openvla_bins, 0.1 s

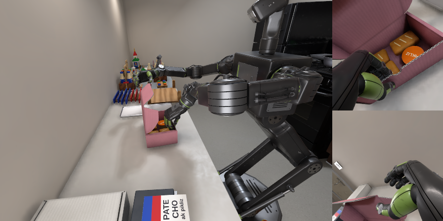R -125 -164 882, 10 64 -77, -98 -7 -18, 46, tips 15 17 125, 21 77 125, 4 78 125, -12 78 122, -28 80 109. L 32 76 804, 4 83 56, 99 -10 8, 0, tips 16 -40 124, 22 -52 125, 4 -51 125, -12 -49 121, -27 -48 109. Base. Camera 1312, -5 -90 -44

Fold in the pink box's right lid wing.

119 135 140 139 131 122 122 128 128 128 128 128 128 128 128 128 128 128 128 128 128 128 128 128 128 128 128 128 0 128 128 128 128 128 128 128 128 128 128 128 128 128 128 128 128 128 128
